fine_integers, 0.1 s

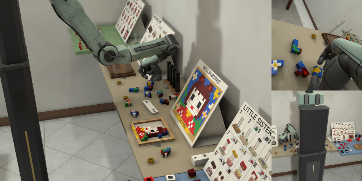R 548 203 44, 8 8 -99, -61 80 1, 20, tips 22 28 129, 23 84 130, 8 52 89, -13 48 79. Base. Camera -58 -1732 940, 23 87 -43, 96 -28 -5
54822,20299,4438,-9693,28773,766,2032,2216,2846,12858,2258,8355,13022,830,5221,8934,-1341,4840,7926,0,0,0

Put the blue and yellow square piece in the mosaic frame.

55392,22897,4430,-11396,28059,1074,2082,2221,2840,12858,2234,8358,13014,833,5225,8860,-1343,4838,7935,9,1,1
